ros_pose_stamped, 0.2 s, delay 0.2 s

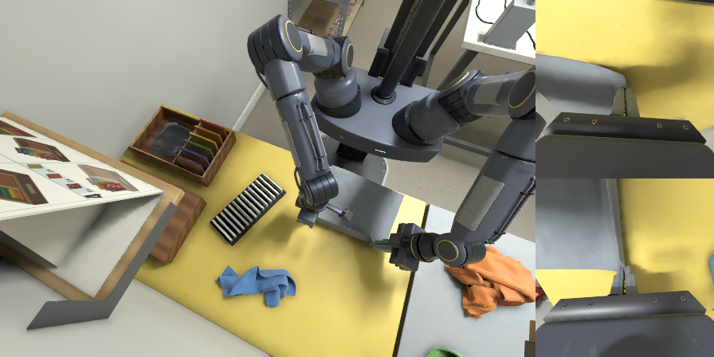R 499 -79 44, 0 0 -100, 100 0 0, 2. L 497 140 43, 0 -42 -91, 100 1 -1, 2. Base. Camera 740 -70 801, -36 -21 -91, -43 90 -4
right_pose: {position: {x: 0.4991, y: -0.0789, z: 0.0445}, orientation: {x: -0.705, y: -0.709, z: 0.001, w: 0.002}}
right_gripper: {position: 0.0018}
left_pose: {position: {x: 0.4974, y: 0.1405, z: 0.0428}, orientation: {x: 0.686, y: 0.694, z: -0.156, w: 0.152}}
left_gripper: {position: 0.0020}
base: {forward: 0.0000, left: 0.0000, turn_left: 0.000}

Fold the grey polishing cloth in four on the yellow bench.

right_pose: {position: {x: 0.5500, y: -0.0795, z: 0.0412}, orientation: {x: -0.705, y: -0.709, z: 0.001, w: 0.001}}
right_gripper: {position: 0.0000}
left_pose: {position: {x: 0.5478, y: 0.1414, z: 0.0394}, orientation: {x: 0.686, y: 0.694, z: -0.154, w: 0.153}}
left_gripper: {position: 0.0035}
base: {forward: 0.0001, left: 0.0000, turn_left: 0.000}
